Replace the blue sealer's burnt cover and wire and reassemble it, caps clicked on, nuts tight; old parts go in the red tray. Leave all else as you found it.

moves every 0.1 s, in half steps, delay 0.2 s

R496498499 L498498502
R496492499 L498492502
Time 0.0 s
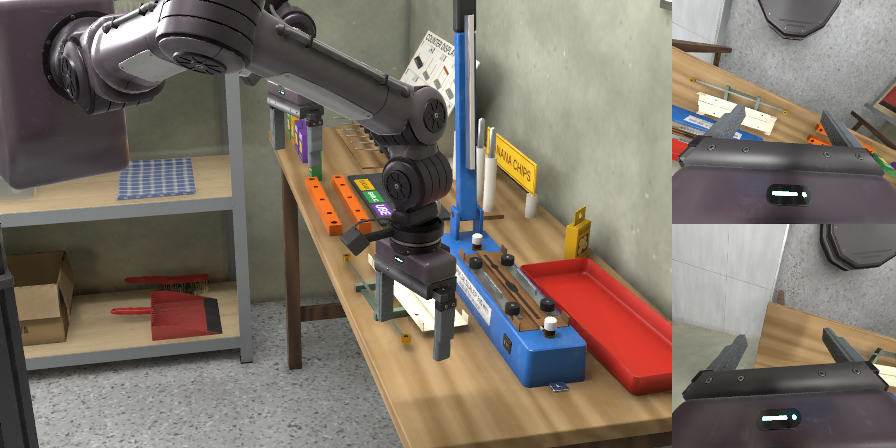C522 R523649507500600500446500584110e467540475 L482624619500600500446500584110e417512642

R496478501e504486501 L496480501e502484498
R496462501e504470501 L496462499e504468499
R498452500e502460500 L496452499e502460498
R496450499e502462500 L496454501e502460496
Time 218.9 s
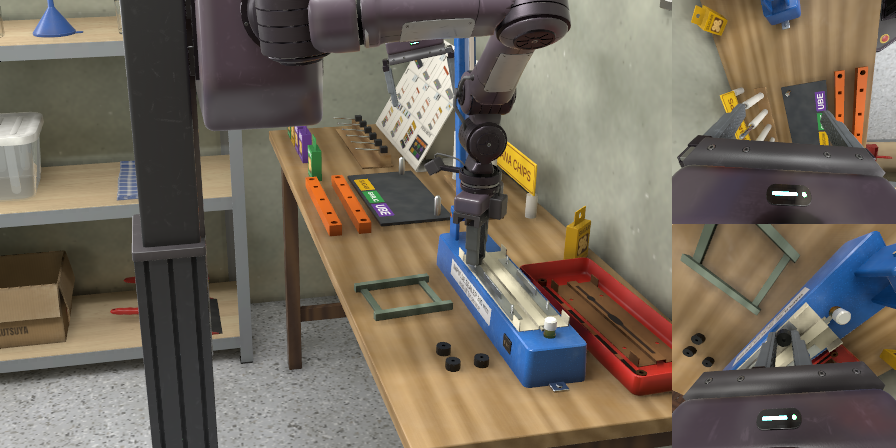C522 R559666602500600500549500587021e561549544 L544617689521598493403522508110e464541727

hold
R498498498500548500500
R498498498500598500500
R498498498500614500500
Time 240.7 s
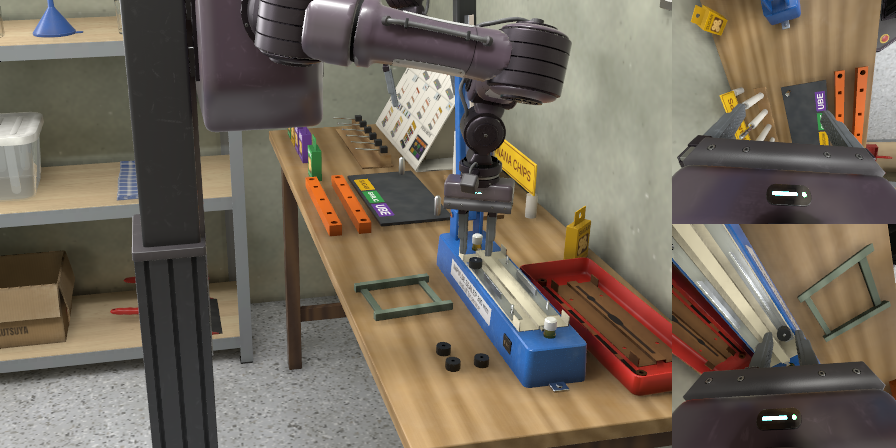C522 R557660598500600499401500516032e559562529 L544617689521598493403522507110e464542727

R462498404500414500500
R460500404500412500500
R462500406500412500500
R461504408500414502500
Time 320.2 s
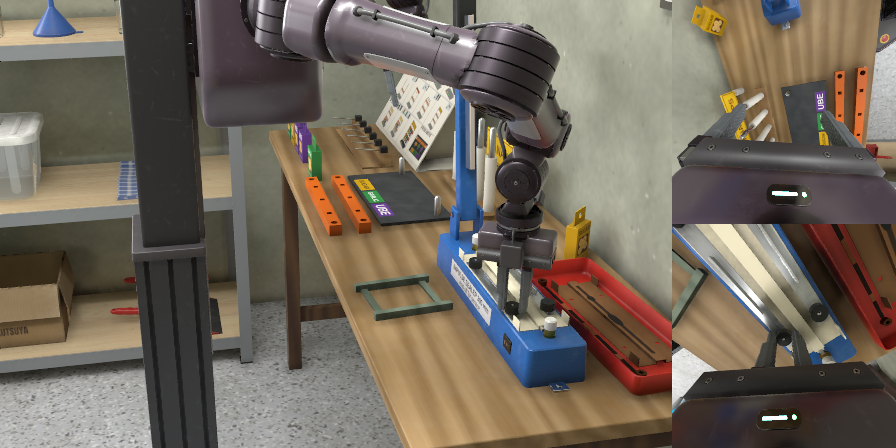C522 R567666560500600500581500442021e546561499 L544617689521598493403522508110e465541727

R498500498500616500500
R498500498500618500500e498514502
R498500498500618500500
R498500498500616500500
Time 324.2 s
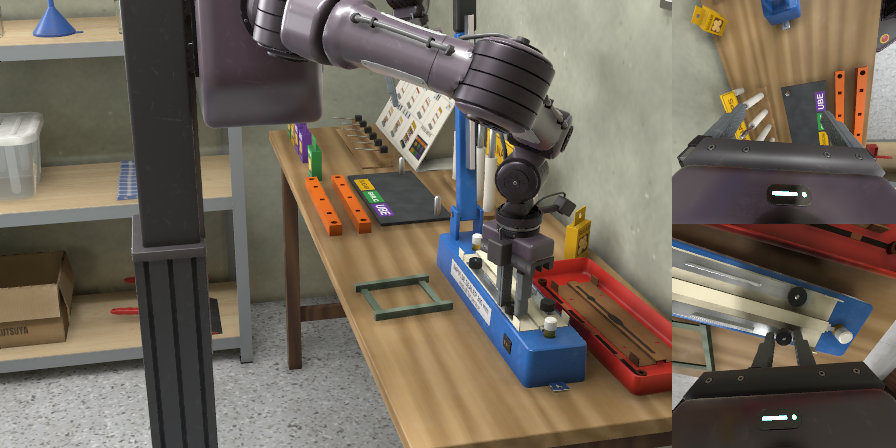C522 R567667560500600500571500429027e546562499 L544617689521598493403522508110e465541727

R498500500502382500500e509482509
R498500498500384500500
R500498498500384500500
R500498500500392500473
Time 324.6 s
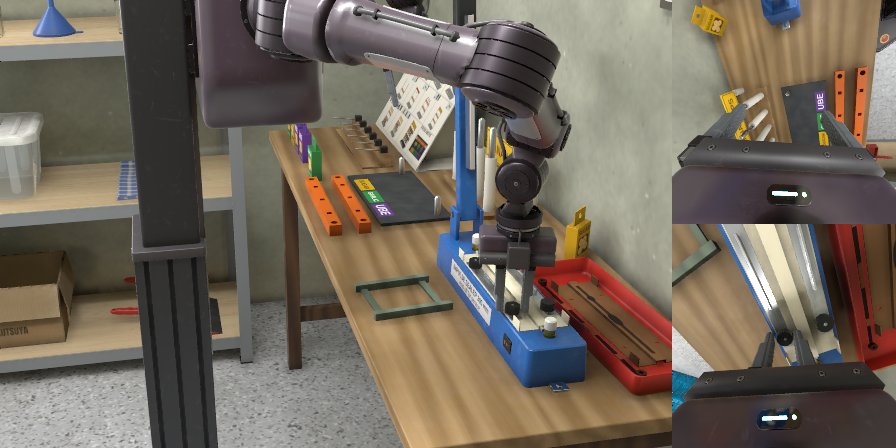C522 R567667560500600500599500511027e547558500 L544617689521598493403522508110e465541727

R498498500500432498500
hold
R498500498
R498500498500500500500
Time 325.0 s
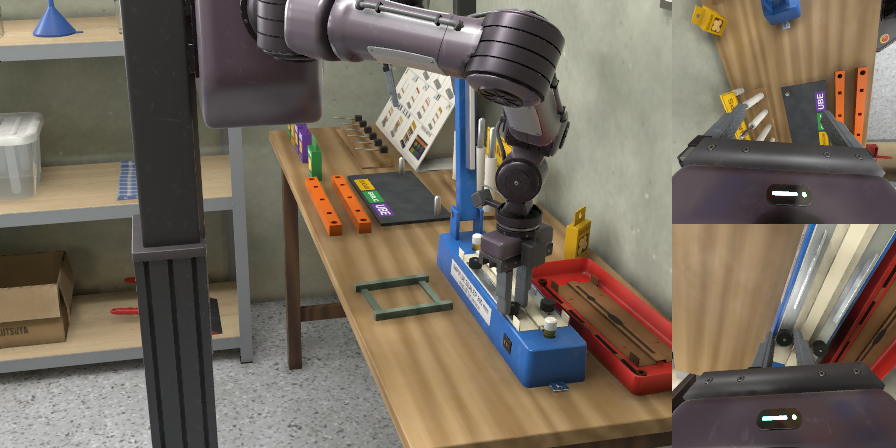C522 R567666560501600500581499559022e548556501 L544617689521598493403522508110e465541727

hold
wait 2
R498500498500546502500e502502502
R498500498500592500500
R498500498500608500500
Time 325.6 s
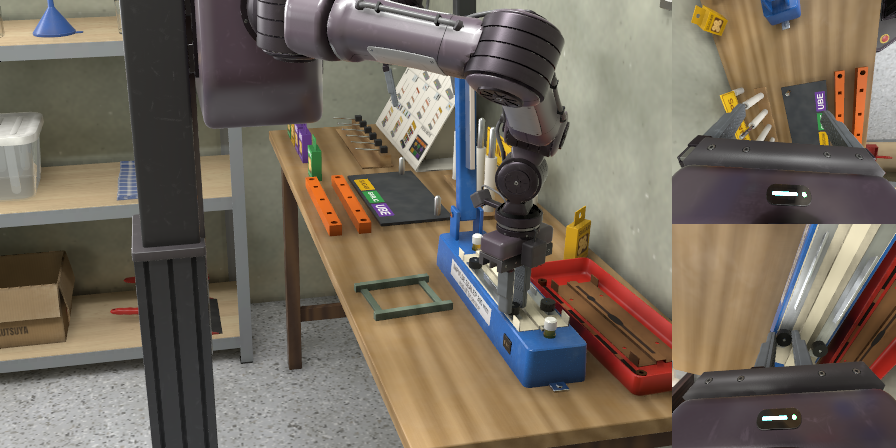C522 R567666560500600500583499555022e548556501 L544617689521598493403522508110e465541727

R498500498500610500500
R497500496500608500500
R497500496500608500500e496512498
R496500498500610500500
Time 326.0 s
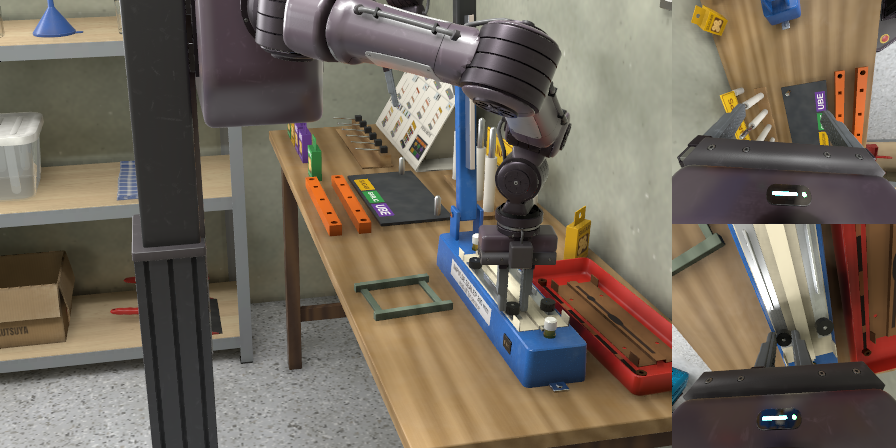C522 R567666560501600500597500477022e546560499 L544617689521598493403521508110e465541727

R496500498500608500500
R496500498500608500500
R496500498500610500500
R496500498500608500500
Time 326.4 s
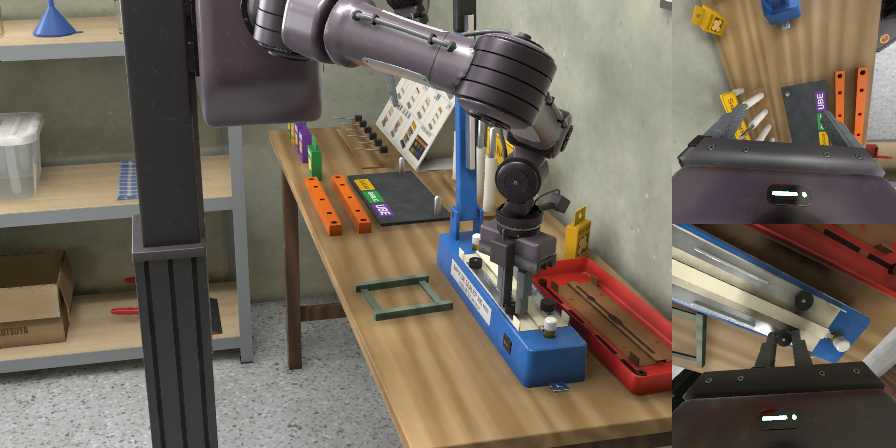C522 R567666560500600500548499412022e545564498 L544617689521598493403522508110e465540727

R496500498500608500500e498510500
R496500498500608500500
R496498498500610500500
R496498498500610500500
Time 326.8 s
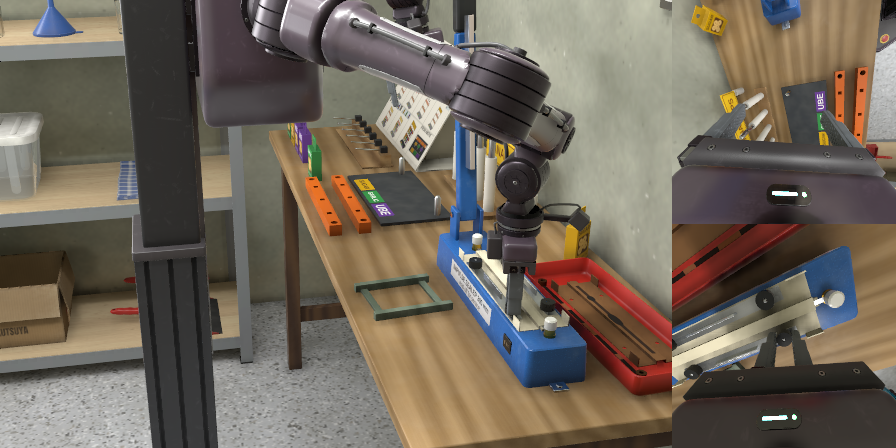C522 R567666560500600499468499405022e544566497 L544617689521598493403521508110e464541727

R496498498500610500500
R496498498500610500500e498510502
R496500498500610500500
R496500498500610500500
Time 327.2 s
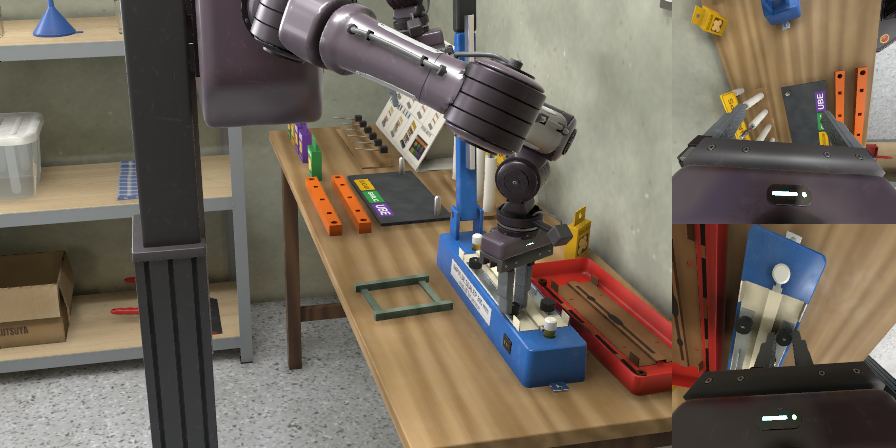C522 R567666560500600500408500460022e542569496 L544617689521598493403522508110e464541727

R496500498500610500500
R496500498500610502500e498510502
R498500500500604502500
R498500500500566500500
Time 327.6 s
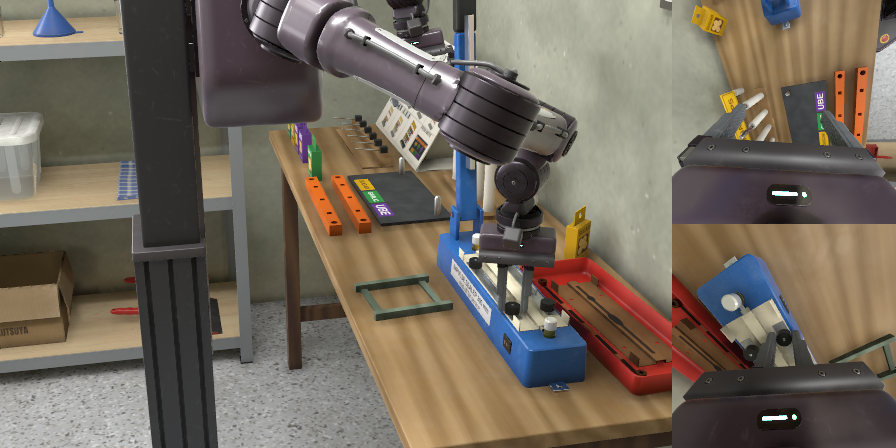C522 R567666560500600500409500540023e540572496 L544617689521598493403522508110e465541727

hold
hold
R500500500500504500500
hold
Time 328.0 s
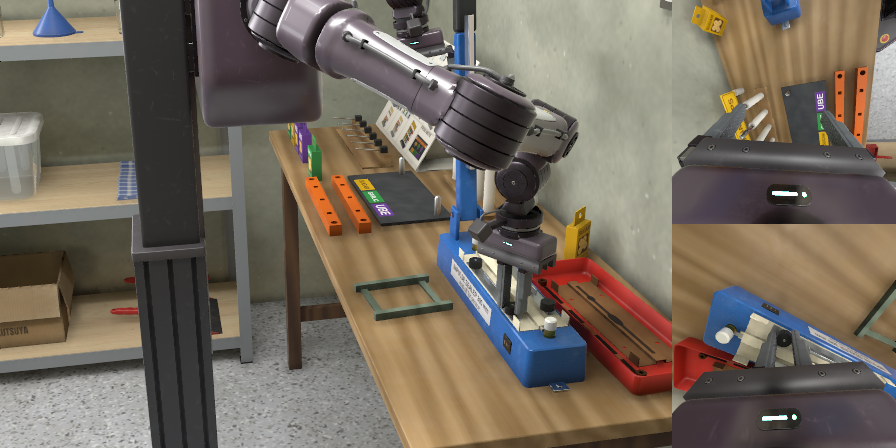C522 R567666560499600500430500572021e540573496 L544617689521598493403522508110e465540727

hold
R500500500500504500511
hold
hold
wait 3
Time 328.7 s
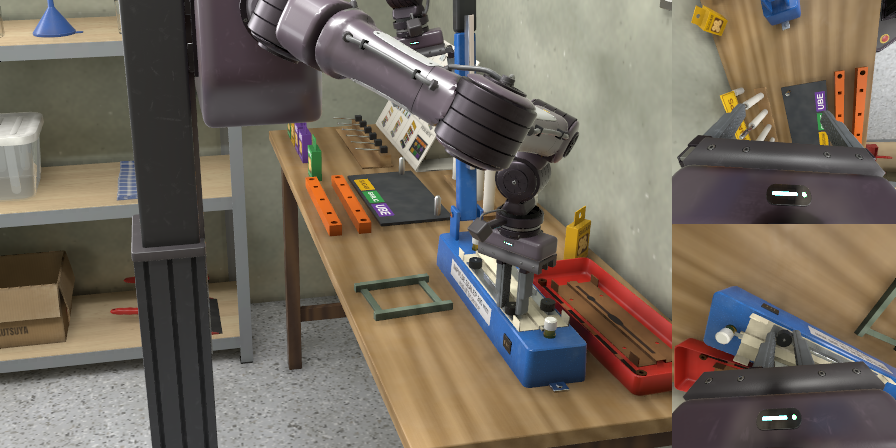C522 R567667560499600500431500573032e540573496 L544617689521598493403522508110e465540727

hold
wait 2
R498478498 Le504506499
R498458498e507476491
R493444495e509452489
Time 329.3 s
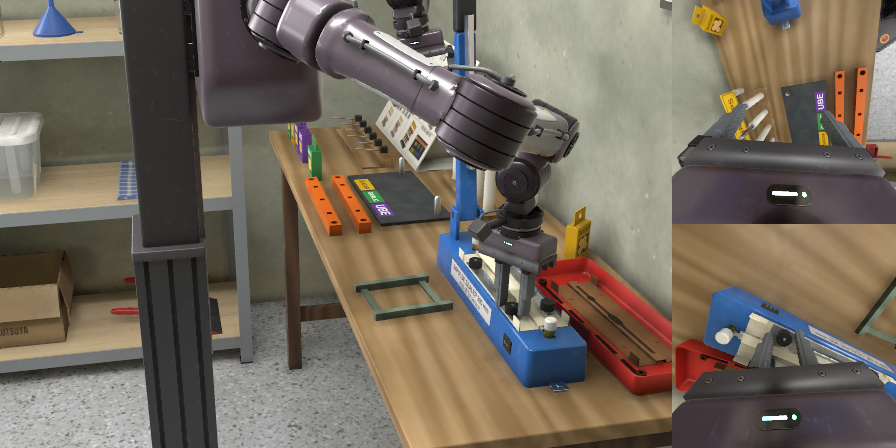C522 R567665560499600500432500573032e540573496 L544617689521598493403522508110e465541727

R485438490e504442484
R467444476500498500500e491442477
R448450463e473442460
R432462451e454456450
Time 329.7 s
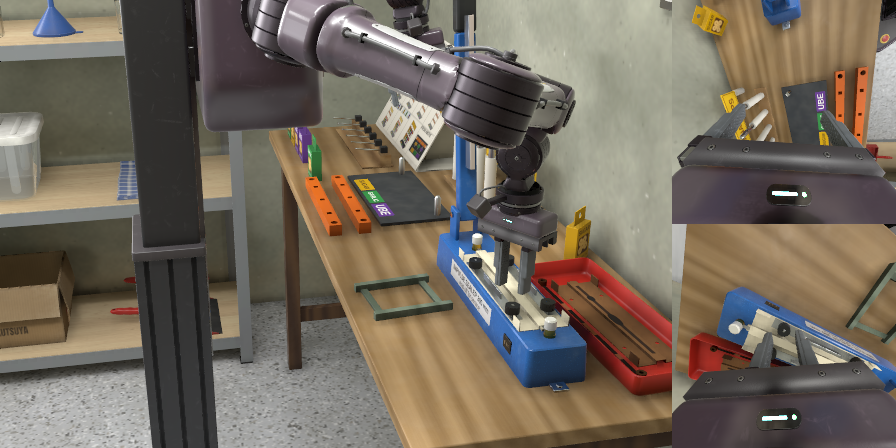C522 R565654558500600500431500573032e540561491 L544617689521598493403522508110e464542727

R423472444e437476441
R421476441e425488442
R424478446500500500500
R439482458
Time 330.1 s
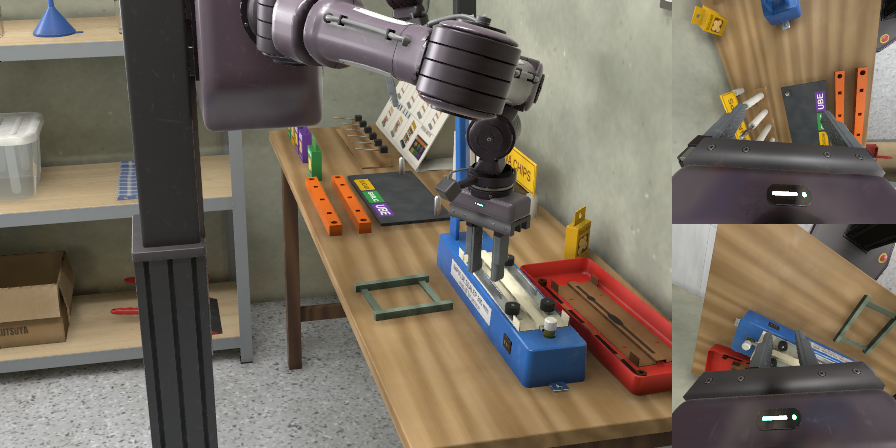C522 R549646547500600500431500573032e526555479 L544617689521598493403521508110e464542727

R459488471
R480494485
hold
hold
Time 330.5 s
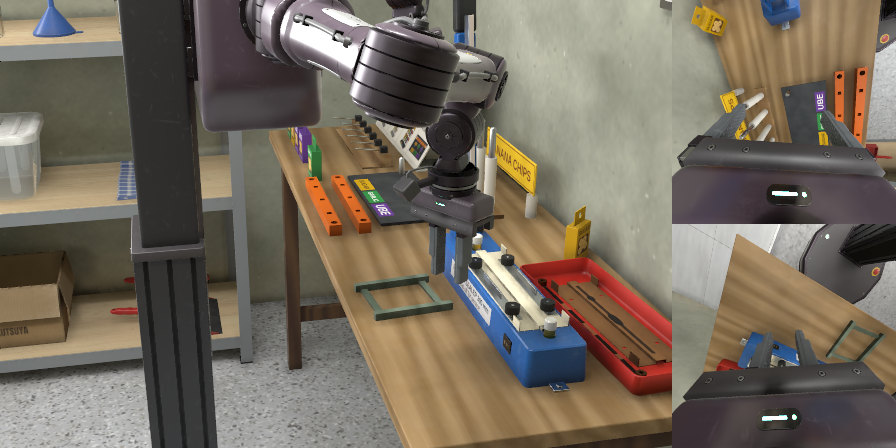C522 R538642539500600500431500573032e514554473 L544617689521598493403522508110e465541727

hold
hold
hold
hold
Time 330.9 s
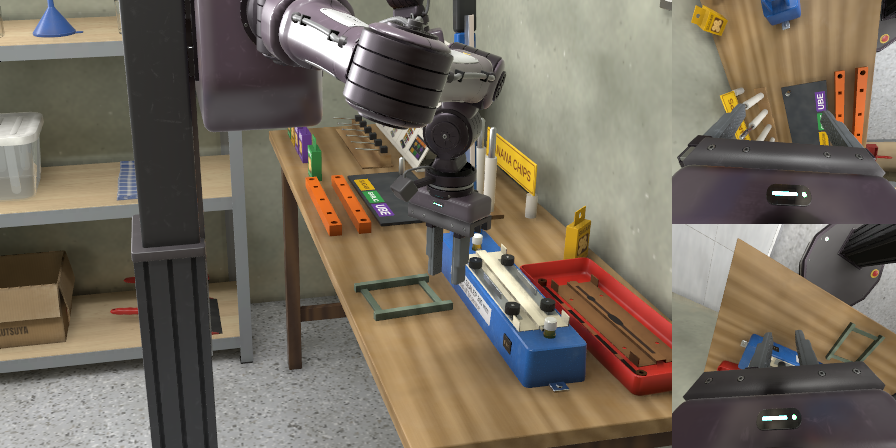C522 R538643539500600500431500573032e514554473 L544617689521598493403521508110e465541727

hold
hold
hold
hold
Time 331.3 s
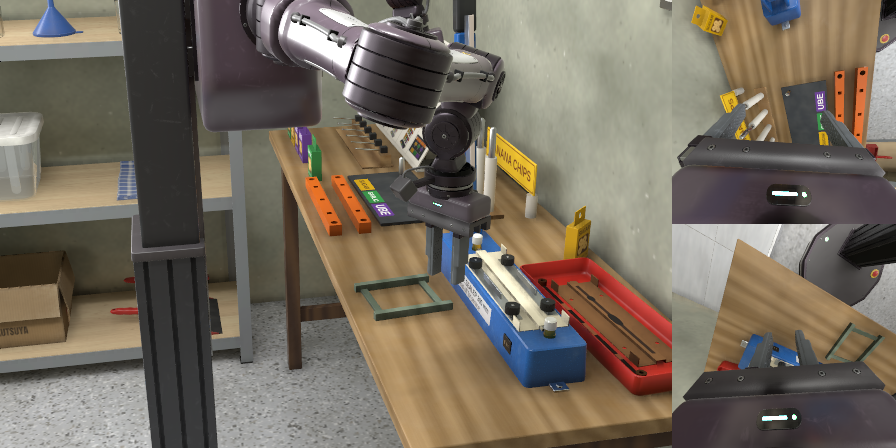C522 R538642539500600500431500573032e514554473 L544617689521598493403522508110e465541727

hold
hold
hold
hold
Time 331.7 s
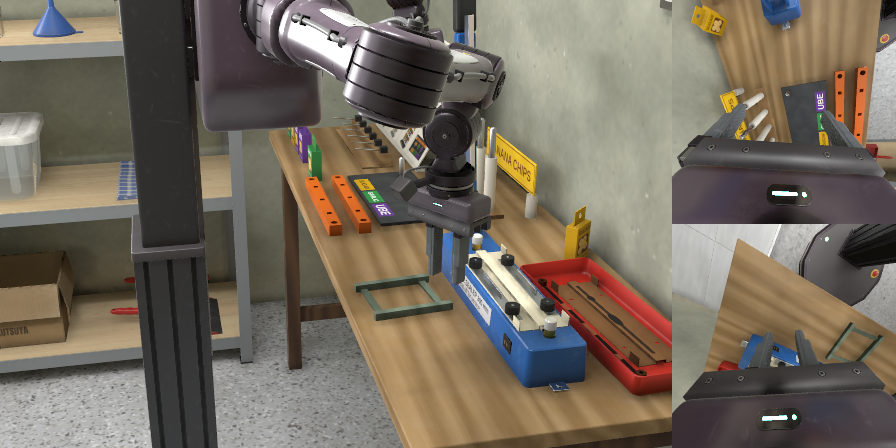C522 R538642539500600500431500573032e514554473 L544617689521598493403522508110e465541727

hold
hold
hold
hold
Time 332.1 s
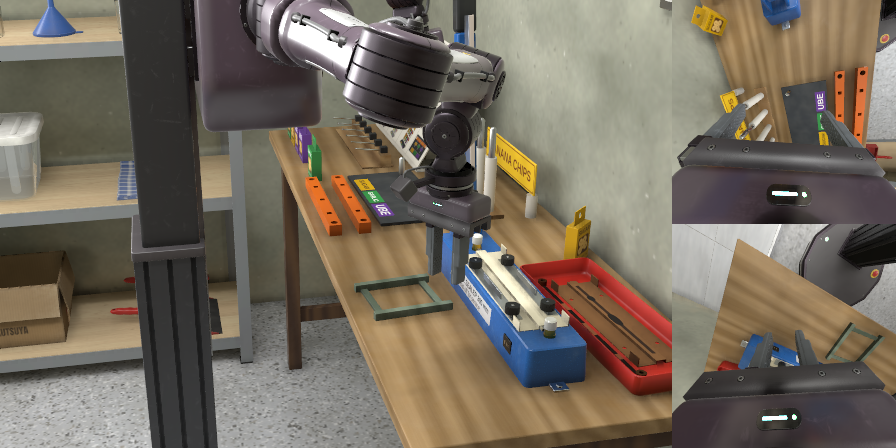C522 R538642539500600500431500573032e514554473 L544617689521598493403522508110e465541727

done
